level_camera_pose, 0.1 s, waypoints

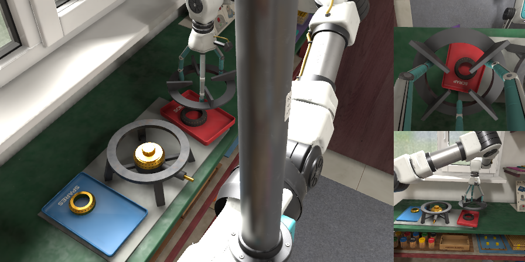R 32 821 976, 1 100 1, -86 1 -51, 132, tips 0 -73 206, 63 36 206, -61 35 206. Base. Camera 966, 2 73 69, 100 -2 0
R508705494501600501414501449132t500500500i500500500m500500500 B500500500

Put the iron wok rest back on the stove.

R495704474501600500414501450175t500456485i554534471m444535472
